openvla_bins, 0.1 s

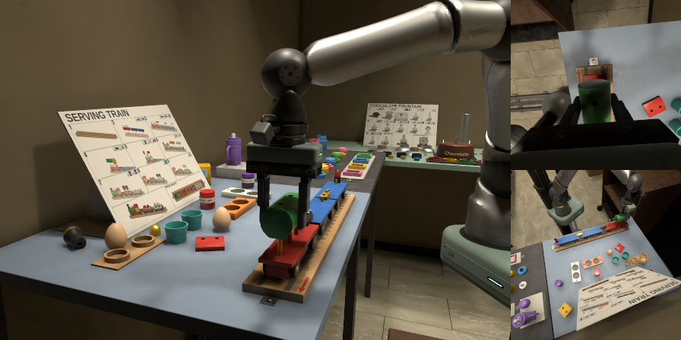R 44 76 637, -1 98 20, -94 -8 35, 52. Camera 318, 1 -98 -20

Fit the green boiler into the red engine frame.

128 130 128 128 128 128 101
